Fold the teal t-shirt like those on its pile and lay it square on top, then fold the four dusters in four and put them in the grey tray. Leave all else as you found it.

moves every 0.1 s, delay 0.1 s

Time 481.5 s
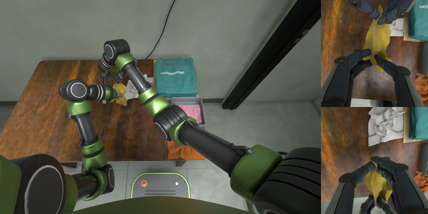C560 R447647376503598518600497500000t500493645i512505646m488504647e515617301 L447647351496587550600503502000t500505643i512485647m488493644e447651256 E500560

R494507496499500501500 L494506497499500500500
R489513495498500501500 L489512495498500500500t500504502i500506500
R485517494497500500500 L485517493497500500500i500505500
R483521492497500500500 L483522492496500500500i500505500
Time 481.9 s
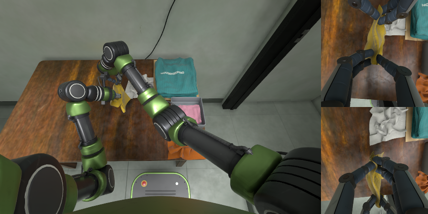C560 R444650375502599516600498500000t500493645i512505646m488504647e514616301 L444650350496587548600503502003t500509645i512491647m488488646e447651255 E500560

R482524491497500500500 L482525491496500500500i500505500m500499501
R484527491497500500500 L484527491496500501500i500505500
R487528491497500500500 L487528491496500501500i500505500
R492529491496500501500 L491530491496500501500t500497499i500502499m500502499
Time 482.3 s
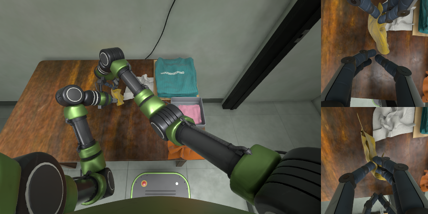C560 R439657373503599513600497500000t500493645i512505646m488504647e512615301 L439657348496589545600503501001t500509646i512496647m488487647e447651253 E500560

R495530491496500501500 L495530491496500500500t500492496i500505497m500507497
R499531491 L498531491496500500500t500486494i500508495m500511496
R501532491497500500500 L501532491496500500500t500486493i500510495m500511496
R503533490497500500500 L502533491496500500500t500495498i500505498m500503500
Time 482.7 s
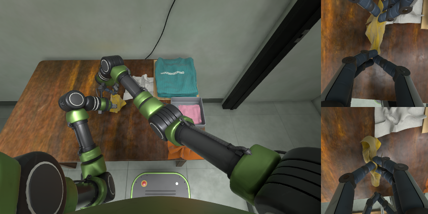C560 R437667370502600509600498500000t500493645i512505646m488504647e511614300 L437667345496591541600503501000t500504643i512498646m488494644e448652249 E500560

R503533490496500500500 L503533491t500502501i500501500m500496502
R504533491 L504533492497500500500i500501500
R505532493497500500500 L505532493497500500500i500500499m500497501
R508531494497500500500 L508531494i500501499
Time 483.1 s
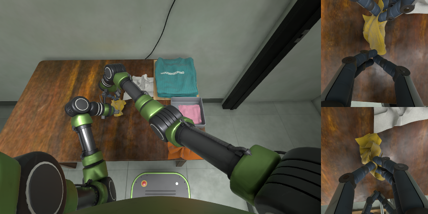C560 R438678368502600505600498500000t500493645i512505646m488504647e511615300 L438678343497593538600503501000t500505644i512497646m488492646e450652245 E500560

R511530495 L511530494497500500500
R516529495498500501500 L516529495i500501500
R520529495498500501500 L519528495497500501500
R523527496497500501500 L522527496t500499500i500502500
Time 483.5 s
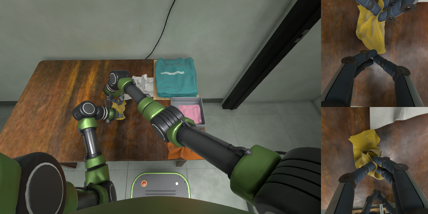C560 R441688366502600502600498500000t500493645i512505646m488504647e513616300 L441688341497594535600503501000t500506644i512497646m488491646e451652241 E500560

R524526497 L523526497498500500500
R525524497497500500500 L525525497498500500500
R525523497 L525523497
R525521497498500500500 L525521497
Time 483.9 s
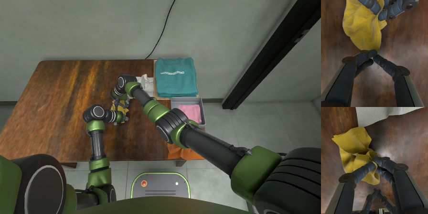C560 R448696365502600499600498500000t500493645i512505646m488504647e516620299 L448696340496595532600504501000t500505644i512497647m488491646e451652239 E500560

R523518498498500500500 L523518498499500500500
R520514498 L521514498
R517510499 L517510499
R511506499 L511506499
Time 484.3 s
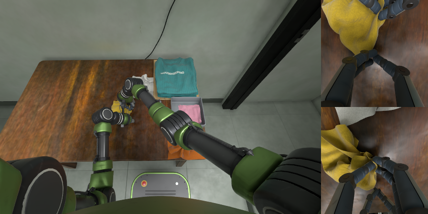C560 R456702365502600497600498500000t500493645i512505646m488504647e521624299 L455702340496595531600504501000t500505644i512497647m488491646e451652237 E500560

hold
hold
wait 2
L499494497i500501499
L498489496t500505501i500495500m500495501
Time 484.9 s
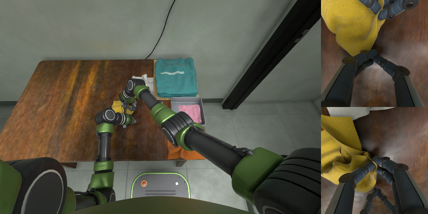C560 R457703365502600497600498500000t500493645i512505646m488504647e522624298 L457703340496595531600504501000t500505644i512497647m488491646e451652237 E500560

L495481493499499499500t500516501i500483501m500487501
L492476492t500520501i500478501m500482501
L488472492499498499500t500519500i500479500m500485500
L485471493499498499500
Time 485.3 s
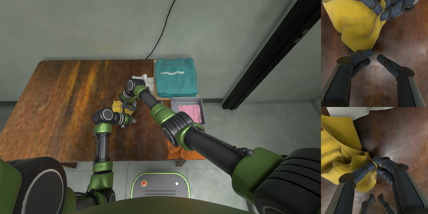C560 R457703365502600497600498500000t500493645i512505646m488504647e522624298 L455699339497595530600503501018t500518646i512485647m488481647e451652236 E500560

L481473495499497499500
L477476498499497499500
L472480501499496498500
L467482504499496498500
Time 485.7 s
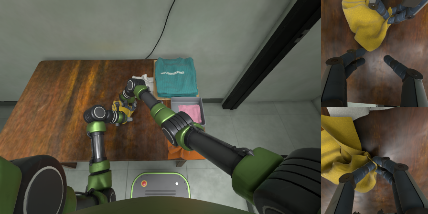C560 R457703365502600497600498500000t500493645i512505646m488504647e522624298 L450690337497596529600502504040t500529645i512472647m488472646e452652237 E500560

L462484506499495498500
L459486508499494499500
L458487510499493499500
L458488511499493499500
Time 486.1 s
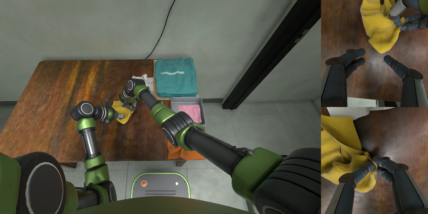C560 R457703365502600497600498500000t500493645i512505646m488504647e522624298 L438685339498596528600499509040t500529645i512472647m488472646e451652242 E500560

L459489513500493499500
L461490514500493499500
L465492515499493499500
L469492516499493499500
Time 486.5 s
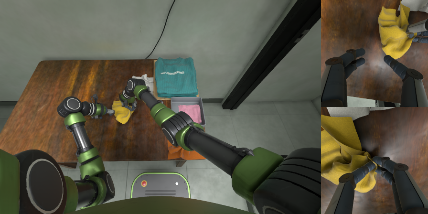C560 R457703365502600497600498500000t500493645i512505646m488504647e522624298 L425682343498596528599498516040t500529645i512472647m488472646e447652250 E500560

L474493519499493499500
L477493523500493499500
L480494527500494499500
L482494531500494499500
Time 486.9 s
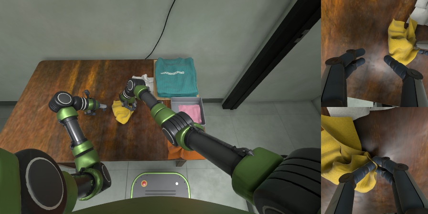C560 R457703365502600497600498500000t500493645i512505646m488504647e522624298 L416680349497596526597496524040t500529645i512472647m488472646e442651258 E500560

L483495535500494499500
L485495538500494499500
L488496536500495499500
L491496534500495499500
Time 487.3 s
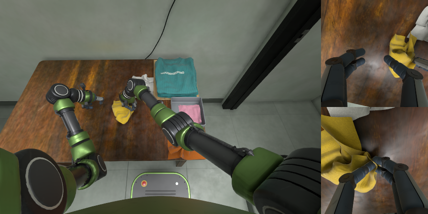C560 R457703365502600497600498500000t500493645i512505646m488504647e522624298 L409679361497597526595495531040t500529645i512472647m488472646e435647269 E500560

L494497528
L496497522500497500500
L498498514
hold
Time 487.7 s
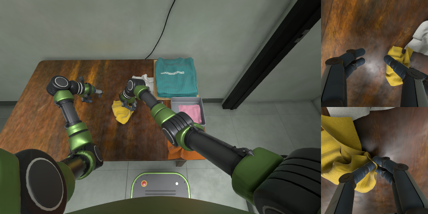C560 R457703365502600497600498500000t500493645i512505646m488504647e522624298 L407678370497597525594494535040t500529645i512472647m488472646e433644276 E500560

hold
hold
hold
R504498498 L503499499
R507496497 L504499498500501500500
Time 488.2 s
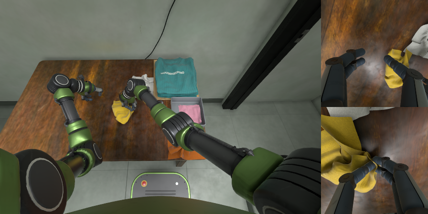C560 R457703365502600497600498500000t500493645i512505646m488504647e522625298 L407678371496597525593494535040t500529645i512472647m488472646e433644276 E500560

R512495495501501500500 L506500498500502500500
R515493494502501500500 L508500498500503500500
R520492492503501500500 L510500498500503500500
R522491492504501500500 L511500498499504500500
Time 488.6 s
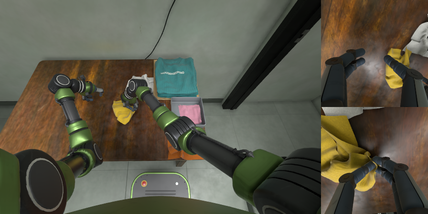C560 R461701363502600499600498499000t500493645i512505646m488504647e526630294 L409678371497597525594494533040t500529645i512472647m488472646e433644276 E500560

R523492491503501500500 L512500498499504500500
R523493491503502500500 L512500498499504500500
R524495491 L512500498499504500500
R524496492502502500500 L512501497499504501500
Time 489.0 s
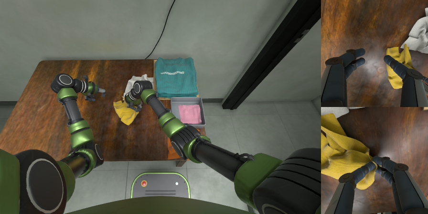C560 R468699361502600502600498497000t500493645i512505646m488504647e532636287 L412679370498597524596495529040t500529645i512472647m488472646e434645276 E500560

R525498492 L512501497499504501500
R525499492502501500500 L513501497499504501500
R525499492 L513500498499505500500
R524499492501501499500 L512500498499505500500
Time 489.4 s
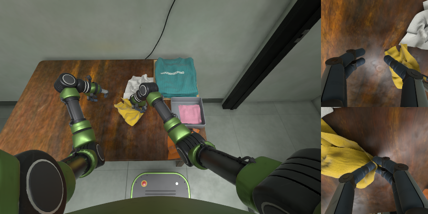C560 R476699359502600504600498496000t500493645i512505646m488504647e537641282 L416679370498597523597496524040t500529645i512472647m488472646e435645276 E500560

R524500493501502499500 L512500497499505500500
R524500493 L512501497499504500500
R525501493501502500500 L513501497499504500500
R526500493 L513501498499504500500
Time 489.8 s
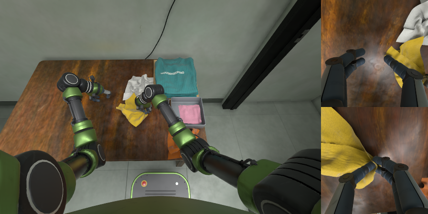C560 R482699357503600505600498495000t500493645i512505646m488504647e540643279 L419680369500598522598496520040t500529645i512472647m488472646e436645276 E500560

R526501493 L512501498499504500500
R525501493501501500500 L512501498499504501500
R523501494 L511500497499504501500
R521501494500502500500 L510500498499504501500
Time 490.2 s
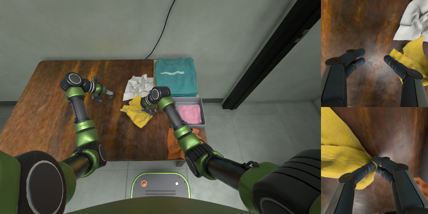C560 R491700355502600506600498493000t500493645i512505646m488504647e546646273 L423680369500598521599497515040t500529645i512472647m488472646e437645276 E500560

R517501495 L509500498500503500500
R514501496 L507500498500502500500
R509500498
L503499499500501500500
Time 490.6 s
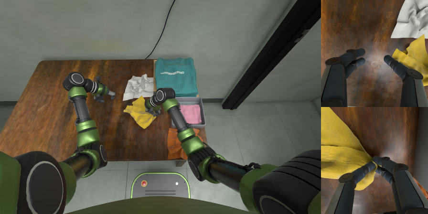C560 R495700354502600505600498492000t500493645i512505646m488504647e548647271 L425681369500598520599497513040t500529645i512472647m488472646e437645276 E500560

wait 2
R501500499
hold
L500499499
hold
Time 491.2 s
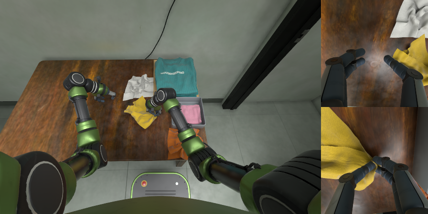C560 R496700354502600505600498492000t500493645i512505646m488504647e548647271 L425681369501598520599497512040t500529645i512472647m488472646e438645276 E500560

hold
L500499499
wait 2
L505499500500501500500
L510500501499503500500
L518501503498506500500
L523502504498508501500
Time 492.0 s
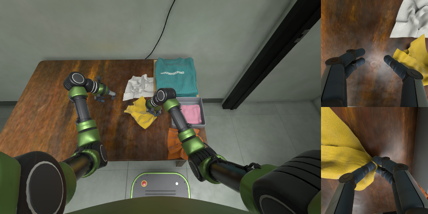C560 R496700354502600505600498492000t500493645i512505646m488504647e548647271 L427681369501598520599497511040t500529645i512472647m488472646e438645277 E500560

L529503505497510501500
L532504505497511501500
L534506506496511501500
L534508506496511501500
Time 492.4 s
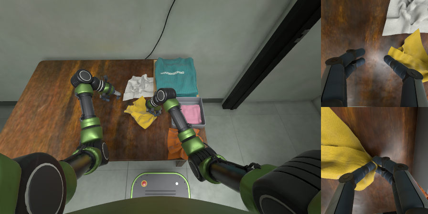C560 R496700354502600505600498492000t500493645i512505646m488504647e548647271 L435682371502599516600498500040t500529645i512472647m488472646e440644280 E500560

L534509506496511501500
L533510506497511501500
L533510507497511501500
L532512506497510501500
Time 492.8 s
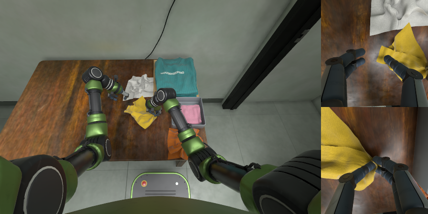C560 R496700354502600505600498492000t500493645i512505646m488504647e548647271 L446685373502599512599499488040t500529645i512472647m488472646e443642284 E500560

L532512506496510501500
L531513506496509502500
L532514506496510502500
L533516507496510502500
